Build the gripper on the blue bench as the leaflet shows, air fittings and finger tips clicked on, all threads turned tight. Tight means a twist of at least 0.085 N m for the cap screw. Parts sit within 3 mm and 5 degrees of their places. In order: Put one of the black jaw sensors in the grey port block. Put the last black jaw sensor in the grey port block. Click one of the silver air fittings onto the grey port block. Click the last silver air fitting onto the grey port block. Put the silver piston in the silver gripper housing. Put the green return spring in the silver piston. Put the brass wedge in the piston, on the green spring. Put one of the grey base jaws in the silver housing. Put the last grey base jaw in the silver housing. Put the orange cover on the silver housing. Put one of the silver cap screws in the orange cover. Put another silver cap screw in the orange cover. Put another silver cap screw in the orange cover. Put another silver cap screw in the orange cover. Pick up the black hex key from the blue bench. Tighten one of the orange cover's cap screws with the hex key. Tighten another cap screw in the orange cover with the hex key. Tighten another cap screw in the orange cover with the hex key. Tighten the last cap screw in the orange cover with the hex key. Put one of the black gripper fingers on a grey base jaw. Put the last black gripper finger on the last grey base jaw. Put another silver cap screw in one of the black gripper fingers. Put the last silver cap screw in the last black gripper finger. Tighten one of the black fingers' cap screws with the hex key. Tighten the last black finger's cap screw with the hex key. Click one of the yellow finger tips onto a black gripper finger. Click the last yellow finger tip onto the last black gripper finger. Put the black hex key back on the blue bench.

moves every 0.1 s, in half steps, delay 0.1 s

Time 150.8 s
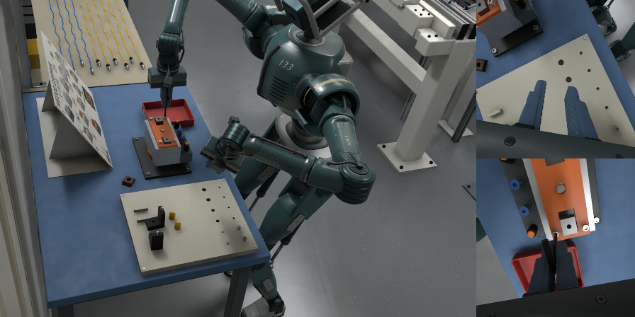C541 R471755601498600499407498462005e485670669 L513754532484588545591531473024e592706478

R499494498500400500500
R497498499500388500500e488522508
R498500501500388500500
R500500500500386500500
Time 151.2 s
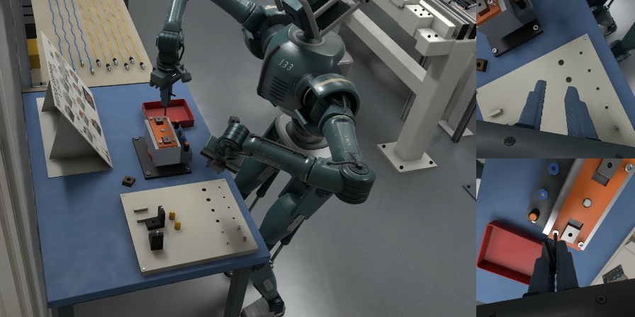C541 R471753600499600499458499409005e483674671 L513754532484588545591531473024e592706478

R502500499500386500500
R499500498500386500500e492520506
R500500500500386500500
R502500499498386501500
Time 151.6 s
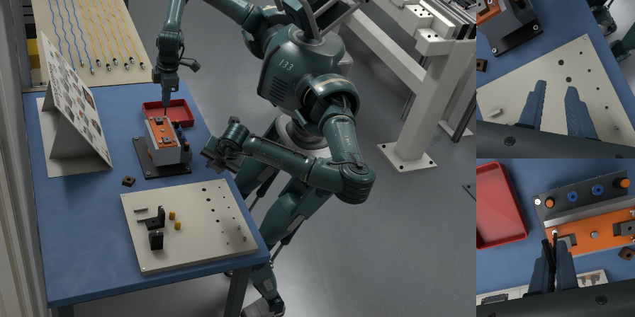C541 R471753600499600500543500410005e480679673 L513754532484588545591531473024e592706478

R502500499498388501500e494518505
R500500500500386500500
R500500500500384500500
R500500500500386500500e495514503
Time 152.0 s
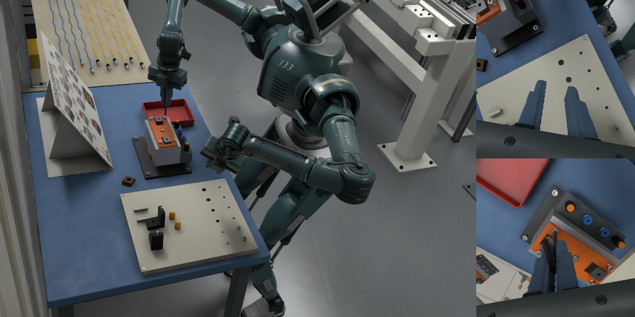C541 R472753600499600499597501474005e479684674 L513754532483588545591531473024e592706478

R501502502500386500500
R501500502500384500500
R500500500500386500500
R500500500500386500500e497510499
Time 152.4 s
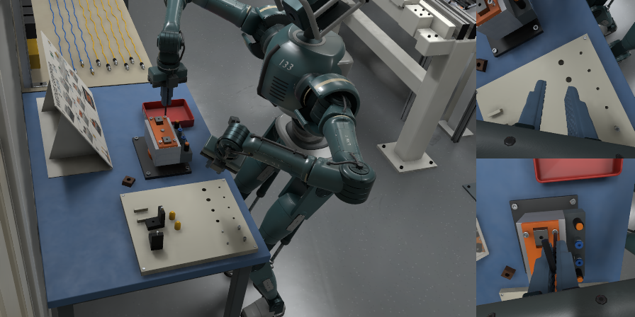C541 R472753600499600499582501557005e477688675 L513754532483588545591531473024e592706478

R500500500500388500500
R500500500500386500500
R501500502500384500500
R498500501500388500500e498508501
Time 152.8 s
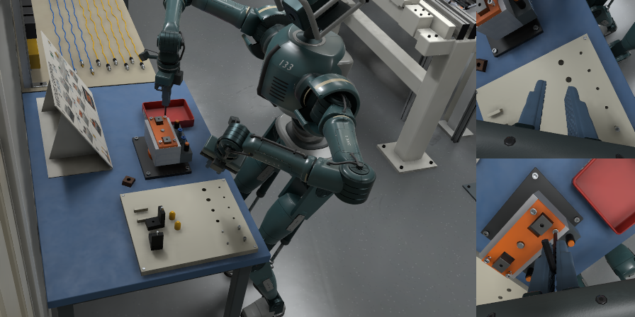C541 R472754600499600500509500600005e477691675 L513754532484588545591531473024e592706478

R498500501500388500500
R500500500500384500500
R500502500500392500500
R500500500500434500500e499502498
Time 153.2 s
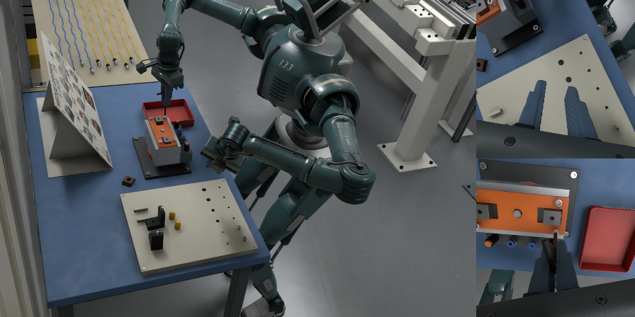C541 R472754600499600500430500571005e476694676 L513754532484588545591531473024e592706478

hold
hold
hold
R500506500
R500510500
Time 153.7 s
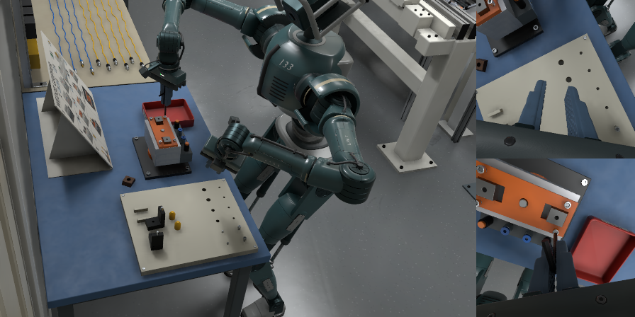C541 R472754600499600500418500557005e476694676 L513754532484588545591531473024e592706478

R500512500
R500512500498506501500
R500508500498544501500
R500506500500588500500
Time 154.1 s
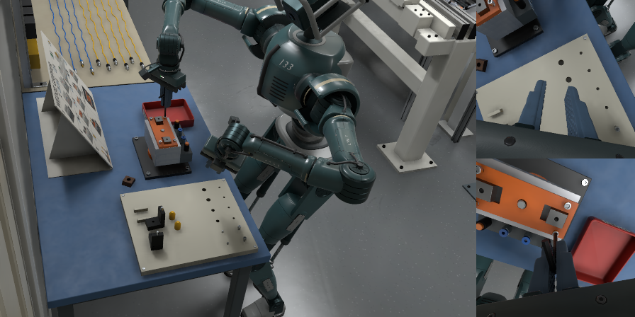C541 R472756600499600499419499559005e476695676 L514754532483588545591531473024e592706478

R500504500500606500500e503488496
R500504500500610500500
R500504500500610500500
R499504498499608498500
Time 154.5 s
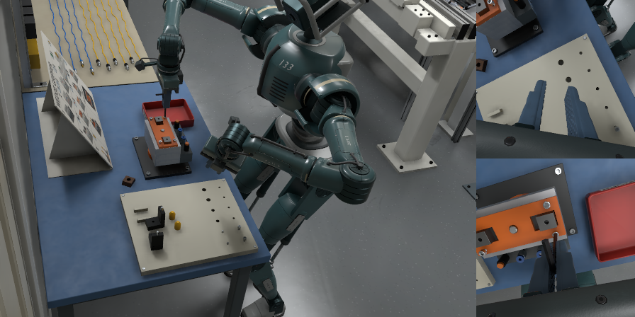C541 R472756600499600499479500598005e476693676 L514754532483588545591531473024e592706478

R499504498499610498500e503486496
R500504500500610500500
R500504500500612500500
R500504500500612500500
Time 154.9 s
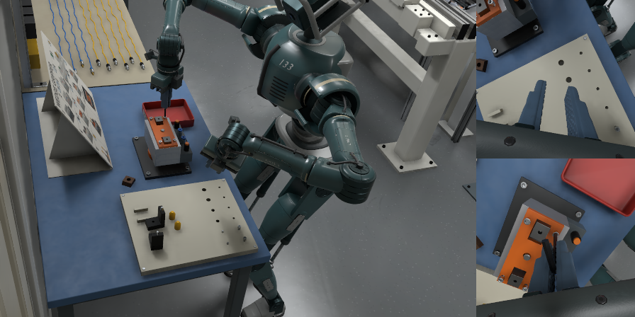C541 R472756600499600499557501582005e477691675 L513754532483588545591531473024e592706478

R500504500500610500500e504486494
R500504500500608500500
R500504500499608498500
R500504500499610498500e504484495
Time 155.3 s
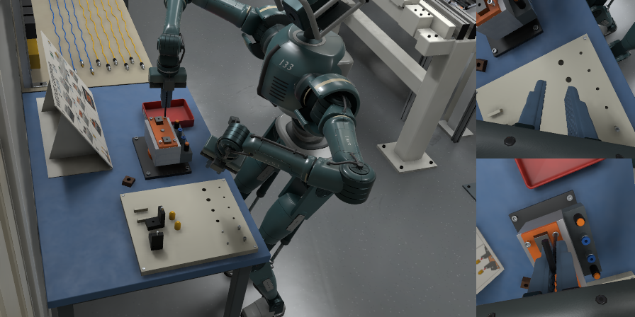C541 R472756600498600499599502513005e477688675 L514754532484588545591531473024e592706478

R499504498500612500500
R499504498502610499500
R500504500499610498500
R500504500500610500500e506482495
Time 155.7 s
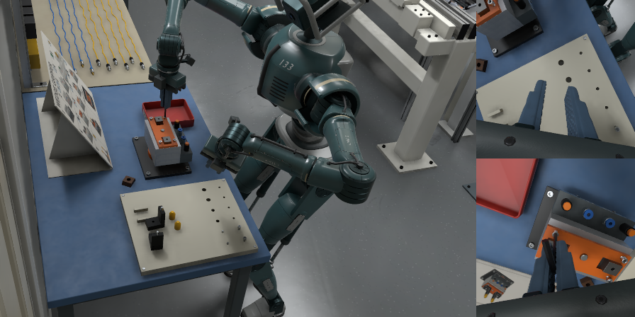C541 R471756600499600500576501435005e478685673 L514754532483588545591531473024e592706478

R502504499500608500500
R502504499500610500500
R500504500499610498500
R500504500499610498500e509478491
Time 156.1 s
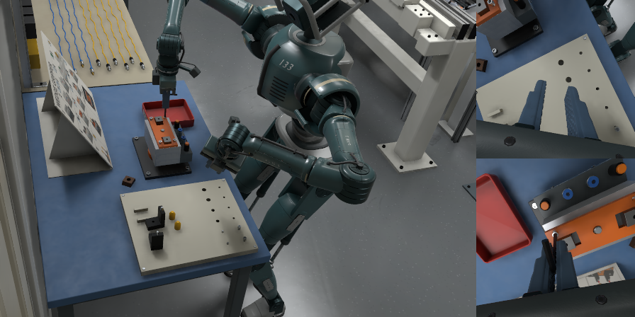C541 R471756600498600500504500400005e480681673 L514754532484588545591531473024e592706478

R502504499500610500500
R502504499500612500500
R502504499499610498500
R502504499499602498500
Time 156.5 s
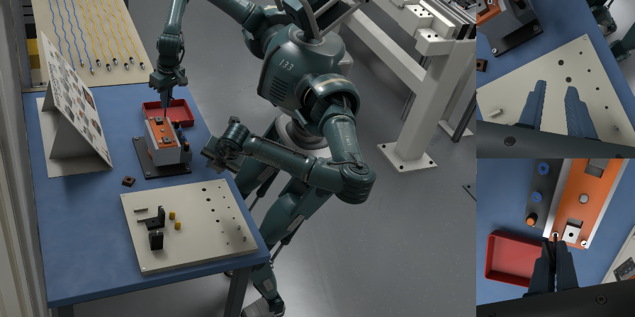C541 R471756601498600500428498430005e482676671 L514754532483588545591531473024e592706478

R502504499499564498500
R502504499499524498500
hold
hold
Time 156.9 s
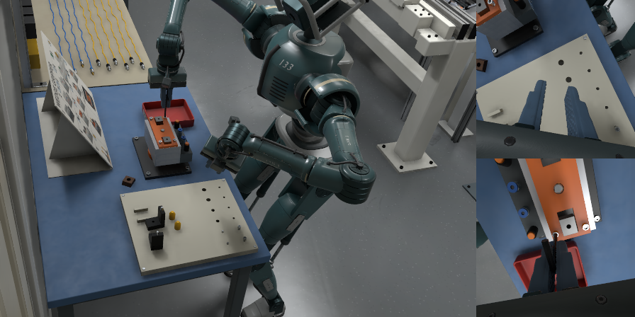C541 R471756601498600499404498472005e483673670 L513754532483588545591531473024e592706478

R502494499500480500500
R502486499500456500500
R502486499499426498500
R498494501500400500500e493516508
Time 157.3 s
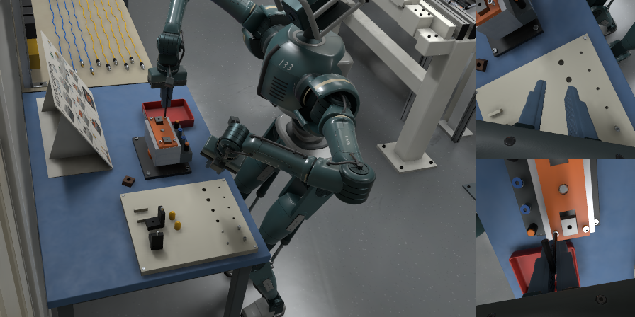C541 R472754600499600499410498457005e483674671 L513754532484588546591531473024e592706478

R497500499500388500500
R499498498500388500500
R500500500500386500500
R500500500498386501500e492518506
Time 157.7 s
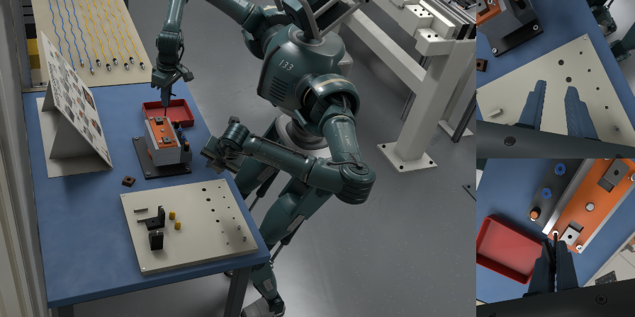C541 R471754600499600500468500405005e481678672 L513754532484588545591531473024e592706478

R500500500498386501500
R502500499500386500500
R500500500500386500500
R499500498500386500500e496514500
